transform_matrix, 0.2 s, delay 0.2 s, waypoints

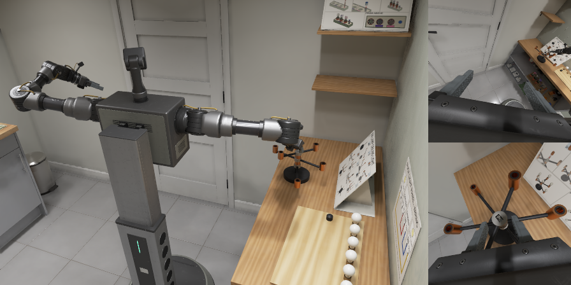R 519 -636 199, 61 -22 -76, -33 -94 1, 51. L 390 507 519, 59 -59 -56, -64 -76 13, 110. Base. Camera -1117 -815 1186, 80 33 -50, 35 -94 -5
right matrix: 0.722 -0.330 0.608 0.519 -0.248 -0.944 -0.217 -0.636 0.645 0.006 -0.764 0.199; gripper: 0.051
left matrix: 0.499 -0.638 0.586 0.390 -0.278 -0.758 -0.589 0.507 0.820 0.131 -0.556 0.519; gripper: 0.110
base: 0.000 0.000 0.000

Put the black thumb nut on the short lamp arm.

right matrix: 0.712 -0.485 0.507 0.435 -0.336 -0.870 -0.360 -0.672 0.616 0.086 -0.783 0.202; gripper: 0.048
left matrix: 0.499 -0.639 0.586 0.389 -0.278 -0.758 -0.590 0.507 0.821 0.131 -0.556 0.519
